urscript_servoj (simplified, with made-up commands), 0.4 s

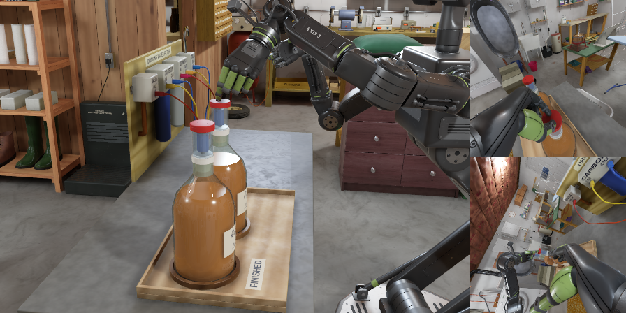R joints 44 22 1 119 -97 77 -82, 441 -87 412, -15 98 16, 93 19 -32, 96, tips 15 -12 123, 21 106 124, 4 106 125, -13 107 122, -28 104 102. L joints 102 37 -74 76 50 -102 106, 635 296 348, 41 -14 -90, -34 -94 -1, 2, tips 16 -35 123, 16 -61 125, 7 -44 74, -10 -40 66, -21 -39 59. Torso joints 345. Camera 600 1366 585, 0 -94 -34, -100 -1 1
right: servoj([0.7611, 0.3788, 0.0117, 2.0725, -1.6951, 1.3368, -1.4358])
right: rq_move(0)
right: set_thumb([0.015, -0.012, 0.123])
right: set_index([0.021, 0.106, 0.124])
right: set_middle([0.004, 0.106, 0.125])
right: set_ring([-0.013, 0.107, 0.122])
right: set_little([-0.028, 0.104, 0.102])
left: servoj([1.7830, 0.6435, -1.2992, 1.3290, 0.8674, -1.7843, 1.8418])
left: rq_move(250)
left: set_thumb([0.016, -0.035, 0.123])
left: set_index([0.016, -0.061, 0.125])
left: set_middle([0.007, -0.044, 0.074])
left: set_ring([-0.010, -0.040, 0.066])
left: set_little([-0.021, -0.039, 0.059])
set_torso([0.345])

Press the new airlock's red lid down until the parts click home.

right: servoj([0.7610, 0.3811, 0.0154, 2.0793, -1.6926, 1.3383, -1.4309])
left: servoj([1.8204, 0.6223, -1.2883, 1.2939, 0.8741, -1.8400, 1.8113])
left: rq_move(97)
left: set_thumb([0.007, 0.005, 0.122])
left: set_index([0.014, -0.090, 0.125])
left: set_middle([0.006, -0.043, 0.073])
left: set_little([-0.021, -0.039, 0.060])
